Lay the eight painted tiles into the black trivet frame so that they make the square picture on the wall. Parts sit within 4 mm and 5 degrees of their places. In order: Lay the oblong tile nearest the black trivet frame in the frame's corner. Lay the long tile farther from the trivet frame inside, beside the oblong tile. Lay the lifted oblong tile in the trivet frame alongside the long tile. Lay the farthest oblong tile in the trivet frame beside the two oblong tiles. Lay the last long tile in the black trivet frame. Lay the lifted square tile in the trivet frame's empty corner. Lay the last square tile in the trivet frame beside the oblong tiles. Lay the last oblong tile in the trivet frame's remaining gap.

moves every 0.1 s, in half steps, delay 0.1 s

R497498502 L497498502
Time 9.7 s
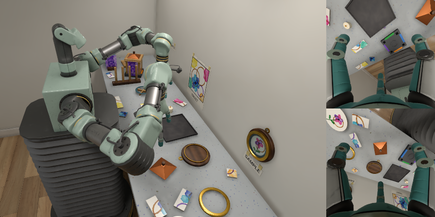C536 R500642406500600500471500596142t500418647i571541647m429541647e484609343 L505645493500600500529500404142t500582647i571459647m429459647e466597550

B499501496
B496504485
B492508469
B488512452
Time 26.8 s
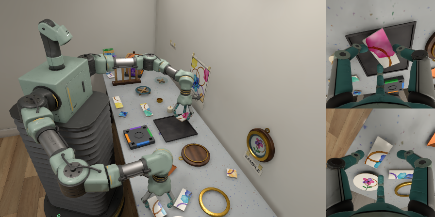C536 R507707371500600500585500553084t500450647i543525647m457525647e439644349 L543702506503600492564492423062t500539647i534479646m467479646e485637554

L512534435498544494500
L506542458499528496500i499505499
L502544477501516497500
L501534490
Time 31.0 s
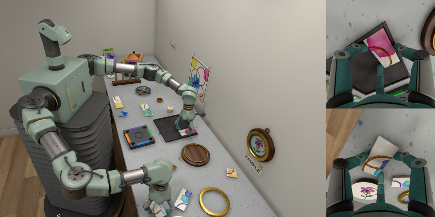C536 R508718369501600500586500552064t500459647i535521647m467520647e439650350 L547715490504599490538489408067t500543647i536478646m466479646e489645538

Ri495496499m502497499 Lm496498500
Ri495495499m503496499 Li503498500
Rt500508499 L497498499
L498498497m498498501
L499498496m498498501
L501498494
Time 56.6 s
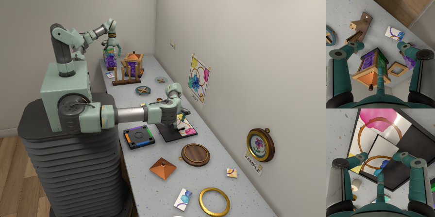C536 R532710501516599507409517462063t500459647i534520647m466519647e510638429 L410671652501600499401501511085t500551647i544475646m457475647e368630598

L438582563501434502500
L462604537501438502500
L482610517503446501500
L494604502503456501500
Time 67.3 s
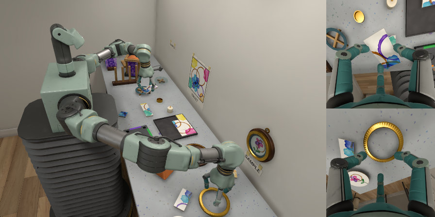C536 R566698374500600500573500432072t500456647i538522647m462522647e498623356 L488676541512599506561497421061t500541647i532481646m468481646e432632590

L563536410513586501500
L563536410511584502500
L563536410513584501500e584512432
L563538410513584501500e581512427
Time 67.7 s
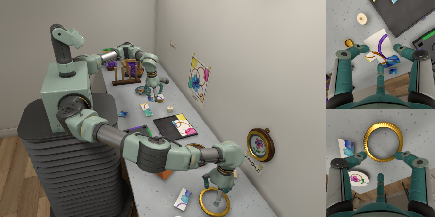C536 R566698374500600500573500432072t500456647i538522647m462522647e498623356 L499683526514599507516504401061t500541647i532481646m468481646e447631580

L561538411514586503500
L562538413514584503500
L562536413512584504500
L562536413512584504500
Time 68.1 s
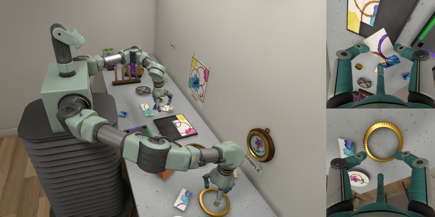C536 R566698374500600500573500432072t500456647i538522647m462522647e498623356 L510690511516599507467512406061t500541647i532481646m468481646e461632567

L562536413512584504500
L558534418512580504500
L553534424512572504500
L545536434509564503500e538520420
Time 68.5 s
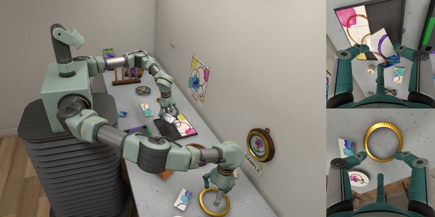C536 R566698374500600500573500432072t500456647i538522647m462522647e498623356 L520696496516599507427516433061t500541647i532481646m468481646e471632552

L537542444508554502500
L527548461506540501500
L518550473503526501500
L508544487501514502500
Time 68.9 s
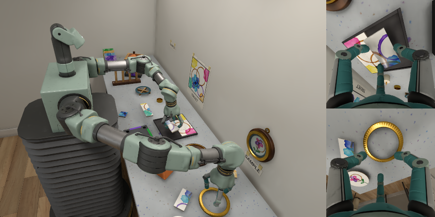C536 R566698374500600500573500432072t500456647i538522647m462522647e498623356 L527704487516598507411518459061t500541647i532481646m468481646e476635540

L503536493
hold
hold
L496500501
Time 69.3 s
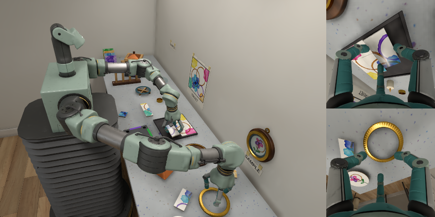C536 R566698374500600500573500432072t500456647i538522647m462522647e498623356 L528710485516599507409517463061t500541647i532481646m468481646e477639537

hold
L497498502
hold
hold
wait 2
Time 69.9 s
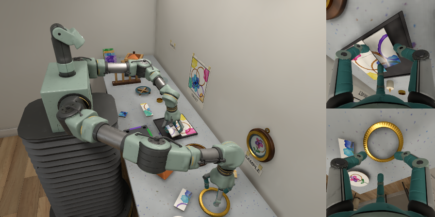C536 R566698374500600500573500432072t500456647i538522647m462522647e498623356 L528710485516599507409517462061t500541647i532481646m468481646e477639538

R495496503 L496496505
hold
L496496505
R495494503
hold
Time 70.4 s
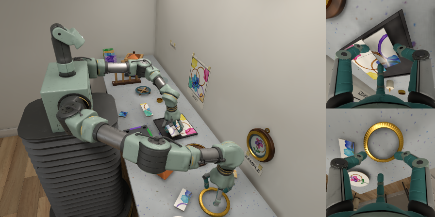C536 R566698374500600500573500432072t500456647i538522647m462522647e498623356 L528710486516599507409517462061t500541647i532481646m468481646e477639538

hold
hold
L497498502
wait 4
L510500508
L521502513
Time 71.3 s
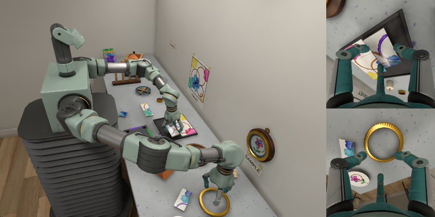C536 R565697374500600500573500432072t500456647i538522647m462522647e498623356 L528710486516599507409517462061t500541647i532481646m468481646e477639538

L523506513
L513508508
L502514503
L497518499
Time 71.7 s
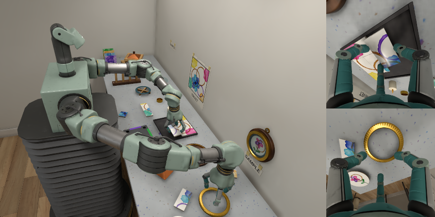C536 R566698374500600500573500432072t500456647i538522647m462522647e498623356 L531712488516599506409517462061t500541647i532481646m468481646e477640537

L497516499
L498508497t500493499i498504500m501503500
Lt500498500i499501500m500501500
Lt500501500i501500500m499500500
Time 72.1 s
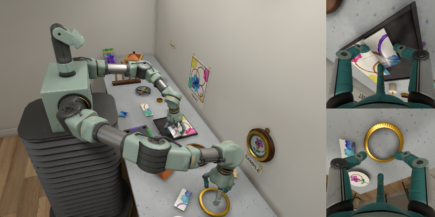C536 R565697374500600500573500432072t500456647i538522647m462522647e498623356 L531714487516599507409517462061t500541647i532481646m467481646e477642537

Lt500502500i502499500m498499500
Lt500504500i504499500m497499500
Lm497499500
hold
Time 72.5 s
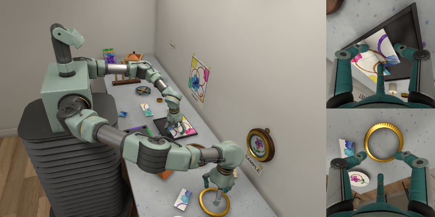C536 R566697374500600500573500432072t500456647i538522647m462522647e498623356 L531714487516599506409517462066t500543647i534480646m465480646e477642536

Lt500503500
L498498501t500503500
L501498502t500503500
L502496503t500503500
L505496504
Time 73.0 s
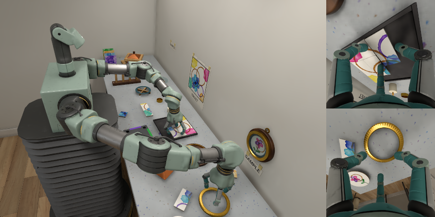C536 R565697374500600500573500432072t500456647i538522647m462522647e498623356 L532714487515599506409517462069t500546647i536479646m464479646e477642536

L505496504
hold
L499498503t500499501
L494498502t500499500
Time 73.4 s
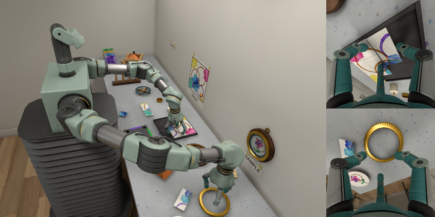C536 R566698374500600500573500432072t500456647i538522647m462522647e498623356 L533714487516599506409517462071t500547647i536479646m464479646e477642536

L490498499t500498500
L490498499
hold
hold
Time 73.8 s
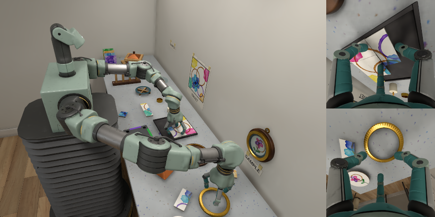C536 R565697374500600500573500432072t500456647i538522647m462522647e498623356 L532714487516599507409517462069t500545647i536479646m464479646e477642536

hold
L492496498
L489496498
L489496498i502499500m499499500
L493496500t500499500m498499500
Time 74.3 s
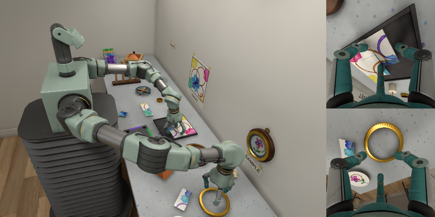C536 R566697374500600500573500432072t500456647i538522647m462522647e498623356 L531714487516599507409517462069t500545647i536479646m464479646e477642537

L496488501
L496478501
L497472499
L496472501
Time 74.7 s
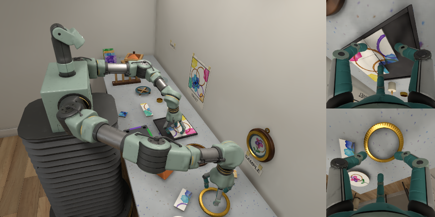C536 R566697374500600500573500432072t500456647i538522647m462522647e498623356 L530712487516599507409517462071t500545647i537478646m463478646e477641537

L498480501
hold
L497494499501500497500
L496498498502500492500
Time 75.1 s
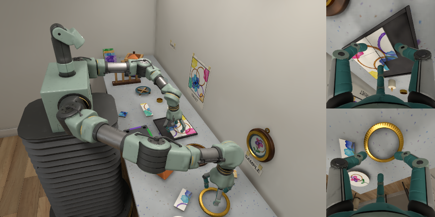C536 R565697374500600500573500432072t500456647i538522647m462522647e498623356 L530709487516599507409517462071t500545647i537478646m463478646e477638537

L496506498
L496516501
L496522501
L497522502e502528492
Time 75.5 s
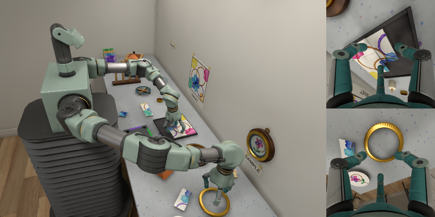C536 R565697374500600500573500432072t500456647i538522647m462522647e498623356 L530711486519598507410521463071t500545647i537478646m463478646e477639538

L501514502
L502506503
L503500505
L502498503t500499500
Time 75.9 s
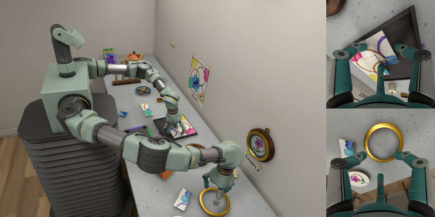C536 R566698374500600500573500432072t500456647i538522647m462522647e498623356 L531714486519598507410521462071t500545647i537478646m463478646e477642537

L505498504
hold
L502498503
hold
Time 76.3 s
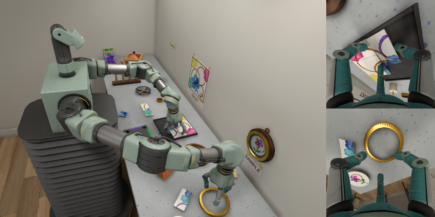C536 R565697374500600500573500432072t500456647i538522647m462522647e498623356 L532714487519598507410520463071t500544647i537478646m463478646e477642537

L494498499
L489498498
Lt500500499
hold
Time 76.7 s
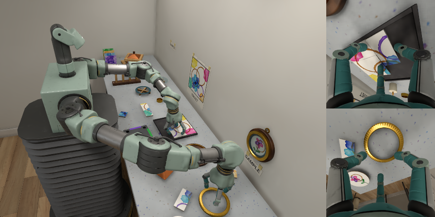C536 R566697374500600500573500432072t500456647i538522647m462522647e498623356 L531714486519598507410520463070t500543647i537478646m463478646e477642537

hold
hold
L498482501499500503500t500507500i506496500m494497500
L498466501497500507500t500507501m494497501
L498446501494498513500
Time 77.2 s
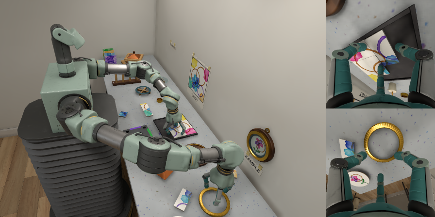C536 R566697374500600500573500432072t500456647i538522647m462522647e498623356 L531713486519598507409520463077t500547646i540477646m460477646e477642537

L498438501492498520500
L499436503489498524500m499499500
L499444503489498524500
L498454501493498519500
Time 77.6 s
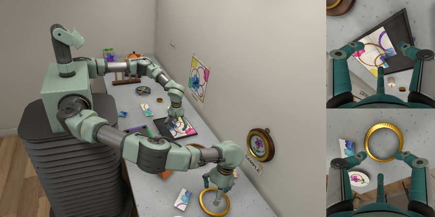C536 R565697374500600500573500432072t500456647i538522647m462522647e498623356 L531703486507600503408508461084t500551647i543475646m457475647e478636536

L498464501495500511500
L497476499
L496488501498500501500
hold
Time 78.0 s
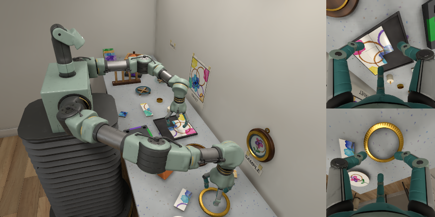C536 R566698374500600500573500432072t500456647i538522647m462522647e498623356 L531698486501600500408501461085t500551647i543475646m456475647e478632534

hold
L498498501
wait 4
B499498503
B496492513
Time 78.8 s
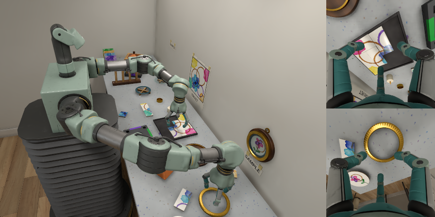C536 R565697374500600500573500432072t500456647i538522647m462522647e498623356 L531698486501600500408500460085t500551647i543475646m456475647e478632534

B492483528
R496498498 B488474543
B484465556
B482458566
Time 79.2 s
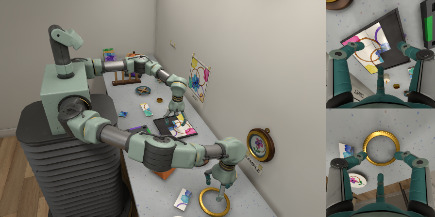C536 R570697380500600500577500437072t500456647i538522647m462522647e503623357 L528698490500600500411500454085t500551647i543475646m456475647e472632533

B480453575
B479451580
B479450582
B480451579
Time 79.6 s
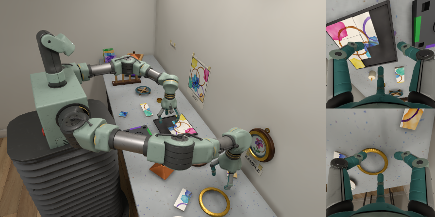C536 R579698395500600500588501453072t500456647i538522647m462522647e519623361 L517698495501600500422501438085t500551647i543475646m456475647e453632527

B481454574
R497496502499500498500 B482459567
R496496501 B484465557
B488473544
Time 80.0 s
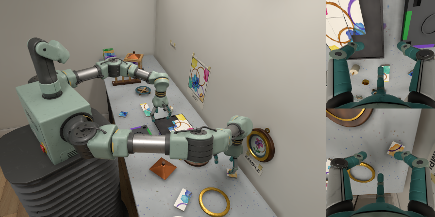C536 R586698415500600500596500472072t500456647i538522647m462522647e534623368 L504698499500600500436501423085t500551647i543475646m456475647e436632518

B492482529
B496492514
hold
hold
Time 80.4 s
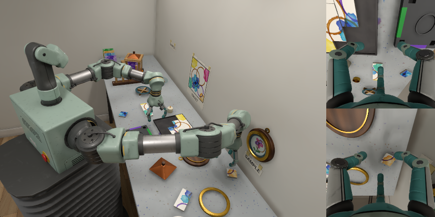C536 R588698423500600500598500481072t500456647i538522647m462522647e541623373 L499698499500600500444501417085t500551647i543475646m456475647e428632512

hold
hold
hold
hold
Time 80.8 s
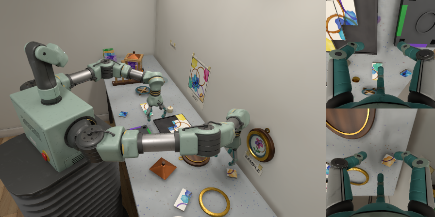C536 R587697424500600500598500481072t500456647i538522647m462522647e540623372 L498698500501600500444500417085t500551647i543475646m456475647e428632512

hold
hold
R509498492 L493498507500488500500
R526502481 L491498511500476500500
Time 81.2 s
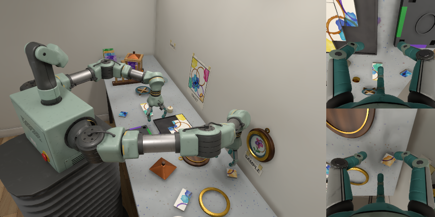C536 R588698423500600500598500481072t500456647i538522647m462522647e540623372 L498698500500600500444501417085t500551647i543475646m456475647e428632512

R544508468 L487498523500454500500
R551514464 L483500533500438500500
R542522470 L478500543499424498500
R529532478 L476502547499418498500
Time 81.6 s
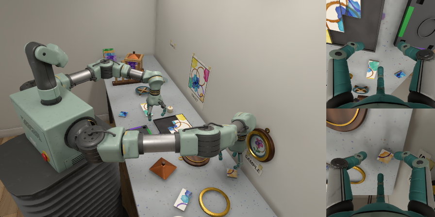C536 R594699419500600500598500481072t500456647i538522647m462522647e541625374 L497698503500600500462500407085t500551647i543475646m456475647e427632513

R512534489 L475500545499414498500
R503530493 L475500545500414500500
L477500544500414500500e483518511
L476500547500414500500e485524510
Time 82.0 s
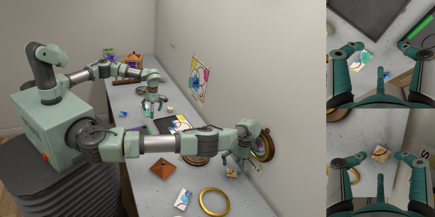C536 R598705417500600500598500481072t500456647i538522647m462522647e541630377 L494699511501600500510500401085t500551647i543475646m456475647e423634517

R494498499 L478500546500414500500e484524508
L476500547500414500500e488520508
L476502547500414500500e486516507
L475502545500414500500
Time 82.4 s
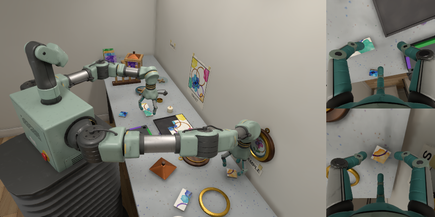C536 R598706417500600500598500481072t500456647i538522647m462522647e541630377 L490699519500600500557500418085t500551647i543475646m456475647e419637519

L476500547500414500500
L478500546502414499500
L478500546502414499500
L477500544500416500500
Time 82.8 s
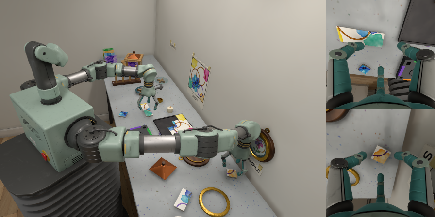C536 R598706417500600500598500481072t500456647i538522647m462522647e541630377 L487700527500600500589500455085t500551647i543475646m456475647e416639521

L477500542499420498500
L479500538499426498500
L482502534500434500500
L482504531500442500500
